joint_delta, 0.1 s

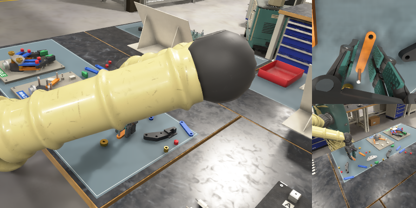R joints 148 62 18 125 -79 -63 63, 563 -397 20, -1 0 -100, -30 -95 0, 31. Torso joints 562. Base. Camera -188 -677 648, 82 19 -54, 28 -95 9

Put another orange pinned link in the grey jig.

R501500500500501500500469 B500500500
